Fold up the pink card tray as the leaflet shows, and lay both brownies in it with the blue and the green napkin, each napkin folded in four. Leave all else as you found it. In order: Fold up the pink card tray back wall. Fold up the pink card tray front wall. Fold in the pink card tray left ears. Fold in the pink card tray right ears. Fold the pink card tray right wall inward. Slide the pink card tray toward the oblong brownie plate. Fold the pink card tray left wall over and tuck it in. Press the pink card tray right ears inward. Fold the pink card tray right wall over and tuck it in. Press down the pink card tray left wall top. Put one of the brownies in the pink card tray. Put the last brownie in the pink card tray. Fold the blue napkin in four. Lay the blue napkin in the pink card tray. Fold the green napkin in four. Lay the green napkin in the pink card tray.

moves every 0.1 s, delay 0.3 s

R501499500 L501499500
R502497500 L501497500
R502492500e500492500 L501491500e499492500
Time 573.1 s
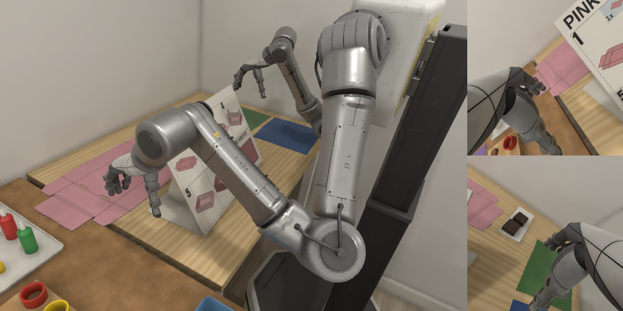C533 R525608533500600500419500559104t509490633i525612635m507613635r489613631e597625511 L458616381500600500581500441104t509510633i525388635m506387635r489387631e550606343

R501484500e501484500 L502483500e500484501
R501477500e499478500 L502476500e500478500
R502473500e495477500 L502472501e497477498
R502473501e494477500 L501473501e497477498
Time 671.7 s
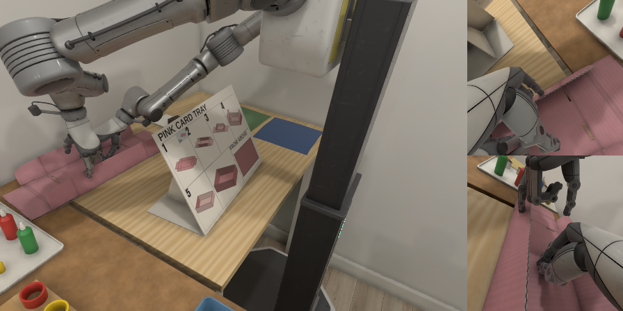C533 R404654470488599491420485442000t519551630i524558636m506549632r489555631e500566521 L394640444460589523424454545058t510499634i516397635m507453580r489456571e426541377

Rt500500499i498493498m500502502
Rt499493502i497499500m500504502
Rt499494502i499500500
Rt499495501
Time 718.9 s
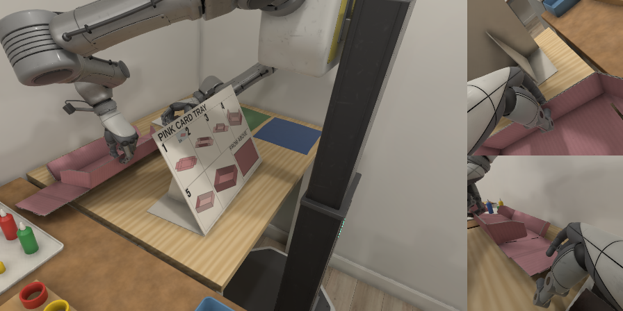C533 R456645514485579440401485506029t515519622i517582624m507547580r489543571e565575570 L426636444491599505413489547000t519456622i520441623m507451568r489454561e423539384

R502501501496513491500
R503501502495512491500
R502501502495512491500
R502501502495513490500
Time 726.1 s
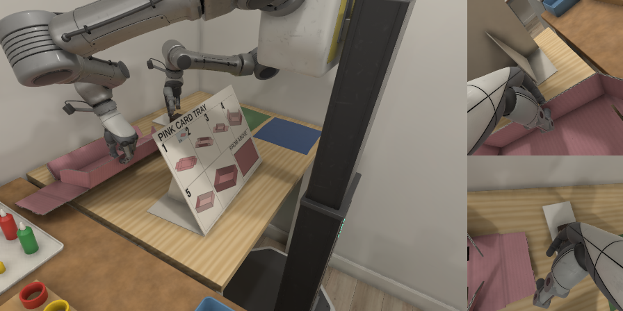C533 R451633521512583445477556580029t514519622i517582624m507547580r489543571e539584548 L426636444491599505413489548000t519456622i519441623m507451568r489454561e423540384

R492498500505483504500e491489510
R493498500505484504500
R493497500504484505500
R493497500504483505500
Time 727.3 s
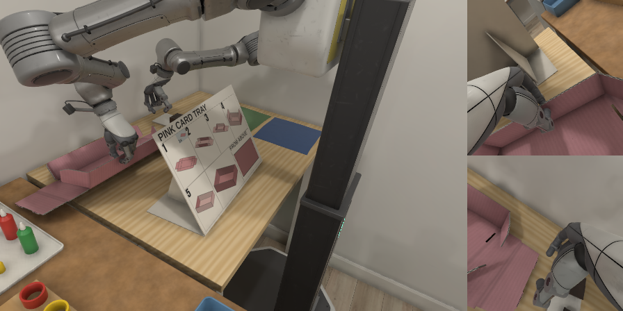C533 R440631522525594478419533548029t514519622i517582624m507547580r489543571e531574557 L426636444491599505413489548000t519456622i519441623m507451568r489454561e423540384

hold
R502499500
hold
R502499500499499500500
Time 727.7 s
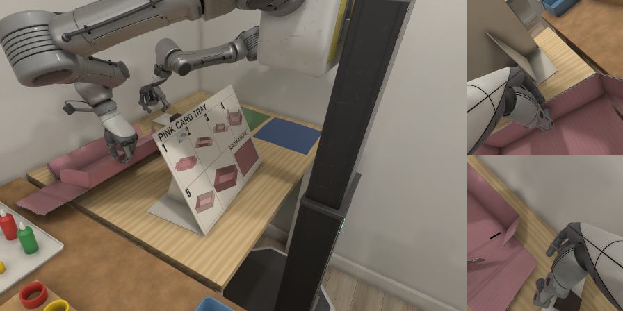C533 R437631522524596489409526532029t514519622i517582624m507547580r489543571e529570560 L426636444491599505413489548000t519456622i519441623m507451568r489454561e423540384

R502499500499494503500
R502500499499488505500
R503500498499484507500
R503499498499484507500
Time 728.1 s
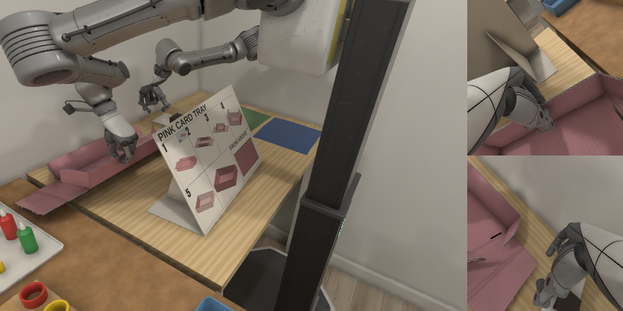C533 R437631522524596489408526531029t514519622i517582624m507547580r489543571e529570560 L426636444491599505413489548000t519456622i519441623m507451568r489454561e423540384

R504499499499484507500 Lt500491496i501507497
R503500498499484507500
R503500499499484507500
R503500499499484506500
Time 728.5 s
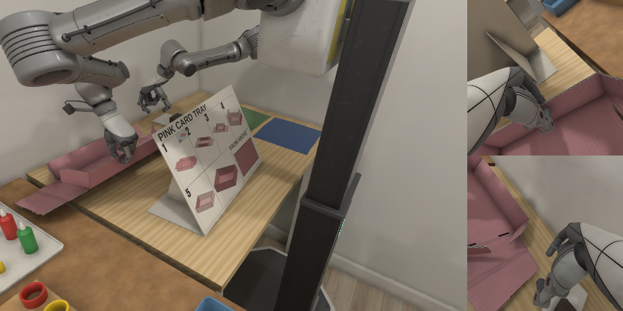C533 R438631522517598492402518511029t514519622i517582624m507547580r489543571e533569564 L426636444491599505413489548000t519456622i519441623m507451568r489454561e423540384

R503500499499484506500 Lt500491496
R503500498498484507500 Lt500491496
R503500499498485507500 Lt500491496
R503499499499485507500 Lt500491496
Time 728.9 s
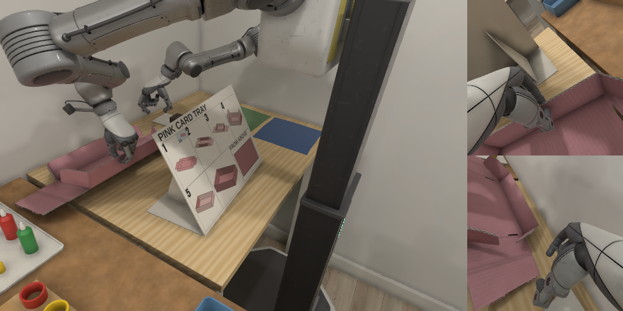C533 R438631521510599495401509488029t514519622i517582624m507547580r489543571e537567568 L426636444491599505413489548000t519456622i519441623m507451568r489454561e423540384

R503499499499484507500 Lt500491496
R504500499499484506500 Lt500491496
R503500499499484506500e492480512 Lt500491496
R504501498498484507500 Lt500491496
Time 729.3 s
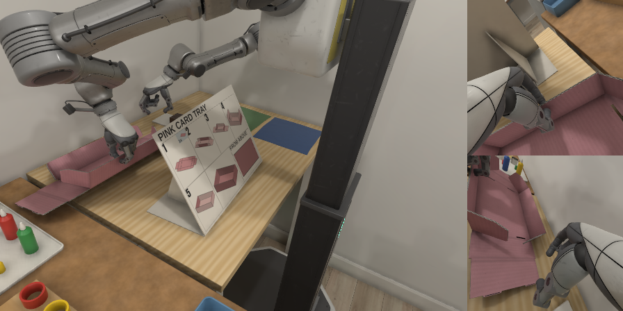C533 R438631521501600494406499465029t514519622i517582624m507547580r489543571e539564572 L426636444491599505413489548000t519456622i519441623m507451568r489454561e423540384

R510504497495486508500 Lt500491496
R516506494492488508500 Lt500491496
R519507492490488508500 Lt500491496
R519508491489488509500 Lt500491496
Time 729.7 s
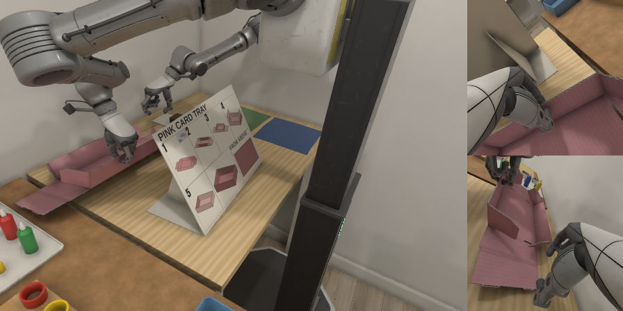C533 R439632520493599492418490444029t514519622i517582624m507547580r489543571e537557577 L426636444491599505413489548000t519456622i519441623m507451568r489454561e423540384

R518509493490489509500e457447507 Lt500491496
R518508496491490508500e448448498 Lt500491496
R518507496491490508500e456465490 Lt500491496
R519507494490488508500e470489486 Lt500491496
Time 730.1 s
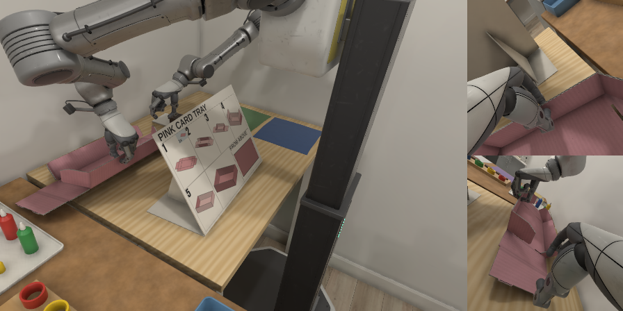C533 R445635516483596478431472433029t514519622i517582624m507547580r489543571e536549582 L426636444491599505413489548000t519456622i519441623m507451568r489454561e423540384

R520508492490488508500 Lt500491496
R520508492490488508500 Lt500491496
R514505494493492505500 Lt500491496
Lt500491496
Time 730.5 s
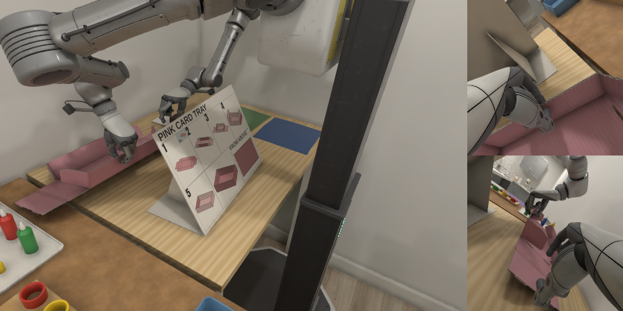C533 R452638514475589462447455429029t514519622i517582624m507547580r489543571e521536580 L426636444491599505413489548000t519456622i519441623m507451568r489454561e423540384

R501500499 Lt500491496
Lt500491496
Lt500491496
Lt500491496
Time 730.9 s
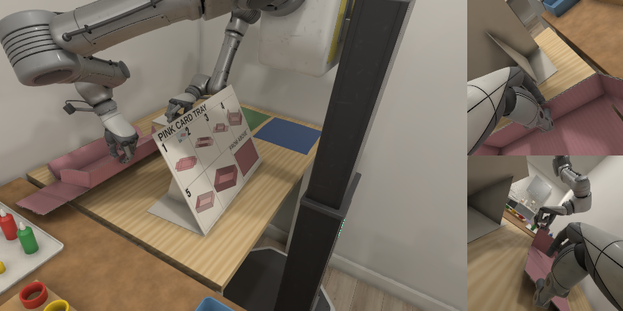C533 R457641511473583451459444428029t514519622i517582624m507547580r489543571e520540577 L426636444491599505413489548000t519456622i519441623m507451568r489454561e423540384

Lt500491496
R502498499 Lt500491496
Lt500491496
Lt500491496
Lt500491496
Lt500491496
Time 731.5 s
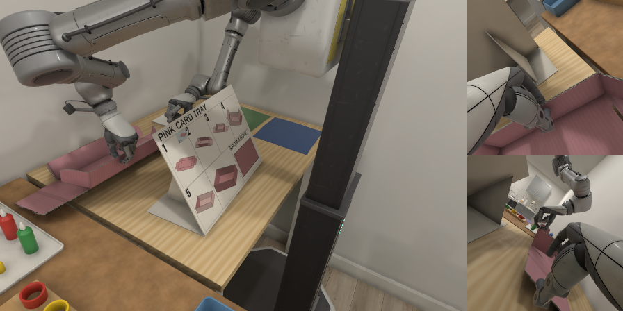C533 R457641511474583451458444428029t514519622i517582624m507547580r489543571e520540577 L426636444491599505413489548000t519456622i519441623m507451568r489454561e423540384

R500503500 Lt500491496
R499512498502501500500 Lt500491496
R499519496 Lt500491496
R499522496502501500500 Lt500491496
R498519496502501500500 Lt500491496
R497512493e495510489 Lt500491496
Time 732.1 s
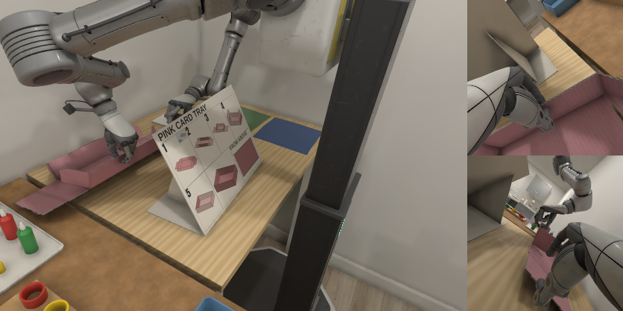C533 R456643511473584452458445428029t514519622i517582624m507547580r489543571e519542576 L426636444491599505413489548000t519456622i519441623m507451568r489454561e423540384

R496504491e494505491 Lt500491496
R496501490e494503492 Lt500491496
R496500491e495503493 Lt500491496
R497500490e495503494 Lt500491496
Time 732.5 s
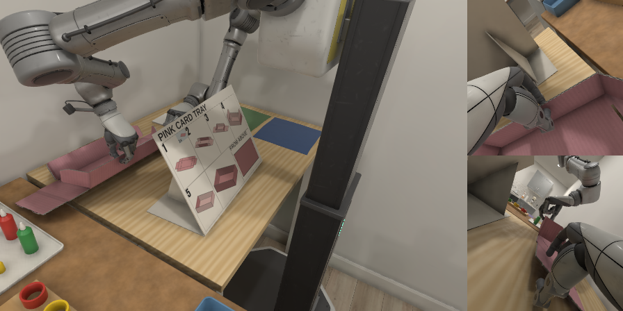C533 R455650509473585454457447427029t514519622i517582624m507547580r489543571e518548572 L426636444491599505413489548000t519456622i519441623m507451568r489454561e423540384

R497499492e496503495 Lt500491496
R499499496e499502497 Lt500491496
Re498501497 Lt500491496
Lt500491496
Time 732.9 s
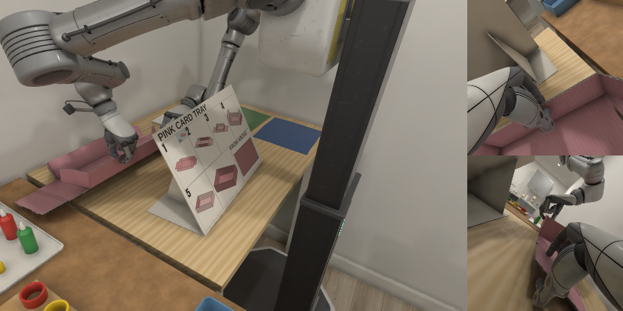C533 R453651505473585454457447427029t514519622i517582624m507547580r489543571e517549569 L426636444491599505413489548000t519456622i519441623m507451568r489454561e423540384

Lt500491496
L503501499501500501500t500491496
L505507498502500504500t500491496
R501499499 L507512497503500507500t500491496
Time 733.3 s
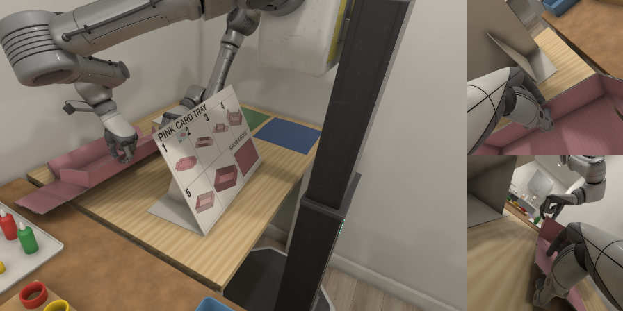C533 R452651504473585454457447427029t514519622i517582624m507547580r489543571e516549569 L426636444491599505413489548000t519456622i519441623m507451568r489454561e423540384

L507514496503500508500t500491496
L508514496503500507500t500491496
R501500500 L507514497504500507500t500491496
R501500500 L506514497504500506500t500491496
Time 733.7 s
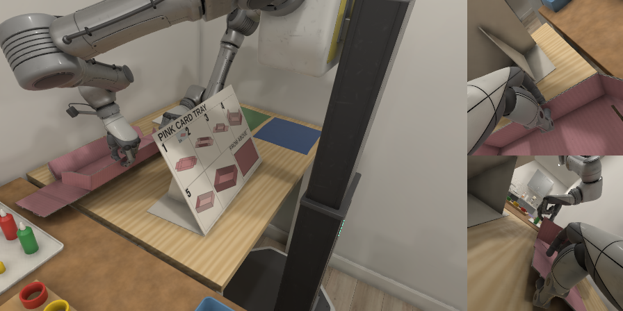C533 R452651504473585454457447427029t514519622i517582624m507547580r489543571e516549569 L427639444486599508413484547000t519456622i519441623m507451568r489454561e424541382

L505512497503500506500t500491496
R501499499 L504509498502500505500t500491496i502508497
L503506499502500503500t500491496
L503503499t500491496
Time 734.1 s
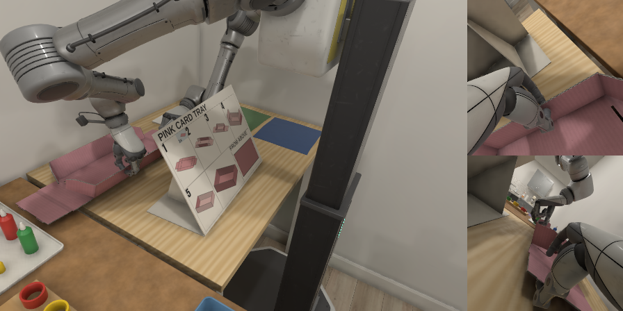C533 R452652504473585454457447427029t514519623i517582624m507547580r489543571e516550569 L429645443476596513416473546000t519456622i519441624m507451568r489454561e427545378

Rt500501499 L502501499t500491496
Lt500491496
L501500500t500491496
L501500500500501501500t500491496
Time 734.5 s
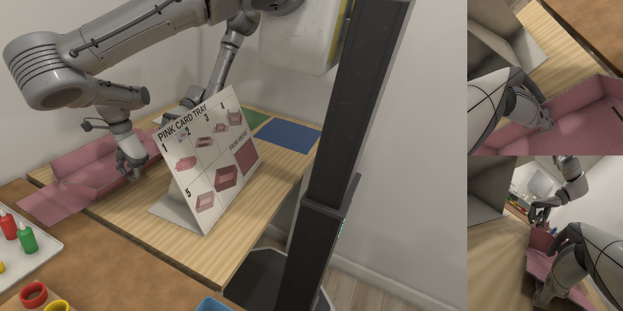C533 R452652503473585454457447427030t514519623i517582624m507547580r489543571e516550568 L430648442472595515417468545000t519456622i520441624m507451568r489454561e428547376

Lt500491496
L501500500500500500500t500491496
Lt500495498i500505498
Lt500499500i500501500
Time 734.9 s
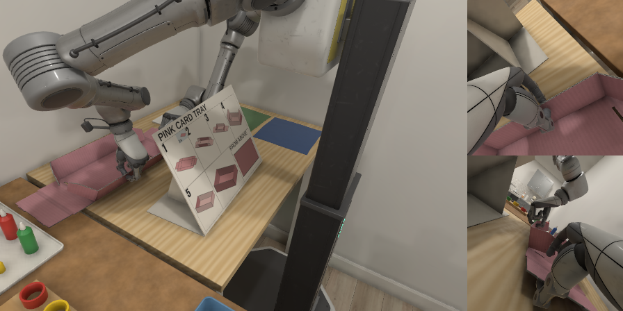C533 R452652503473585454457447427029t515519622i517582624m507547580r489543571e516550568 L430649442471594516417467545000t519456622i520441624m507451568r489454561e429547376

Lt500501500i500499500
hold
Lt500501500i500499500
L501499500t500501500i500499500
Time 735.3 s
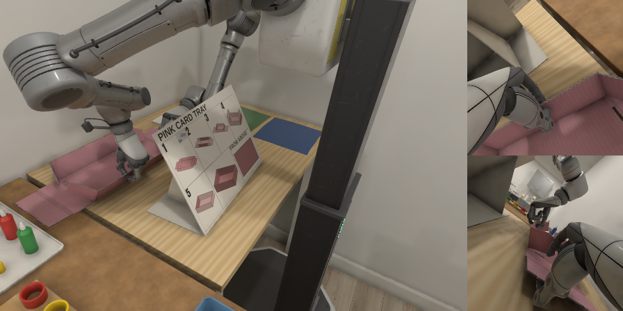C533 R452652503473585454457447427029t515519622i517582624m507547580r489543571e516550568 L430649442471595516417467545000t519456622i520441624m507451568r489454561e429547376

Rt500500501 Lt499505500i500495500
Lt499509500i499492500m500501505r500502505
Lt498510500i498491499m500501506r500501506
Lm500500506r500501506
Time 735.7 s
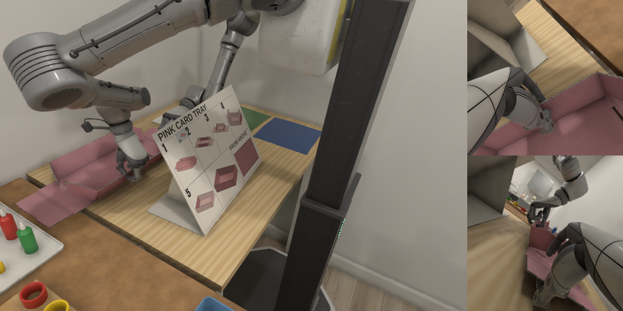C533 R452652503473585454457447427029t515519622i517582624m507547580r489543571e516550568 L430649442471595516417467545000t518458622i520439624m507451568r489454561e429547376

Lm500500506r500501505
Lm500501505r500501504
Lm500501504r500501503
Rt500501499
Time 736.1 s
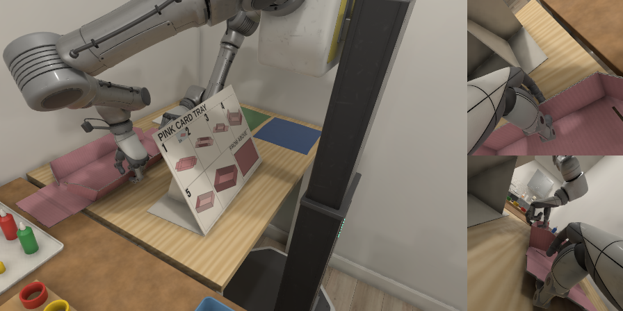C533 R452652503473585454457447427029t514519623i517582624m507547580r489543571e516550568 L430649442471595516417467545011t517468622i518430623m507452574r489455566e429547376

Lm500500502
Lm499500502
hold
hold
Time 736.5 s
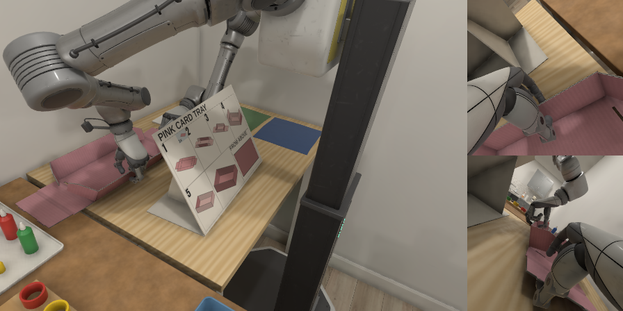C533 R452652503473585454457447427029t515519622i517582624m507547580r489543571e516550568 L430649442471595516417467545012t517469622i518429623m507453579r489457571e429547376

L505491498t499503500i499498500m500499502
L509482495
L512475494498499496500t499505500i499495500m501500500
L510474494496499492500t500502500i500499500m500500499
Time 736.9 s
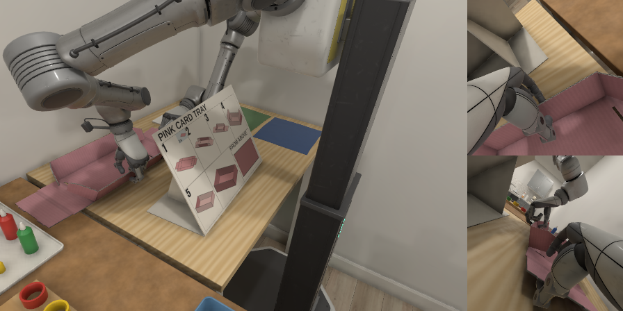C533 R452652503473585454457447427029t515520622i517582624m507547580r489543571e516550568 L430648442471595516417467545012t516469622i518429623m506453580r489457571e429547376

L496481499495499491500t499504500i499496500
L480490504496498493500t500502500i500499500
L472495507497498494500t499505500i499495500
L470496507497498495500t500502500i500499500
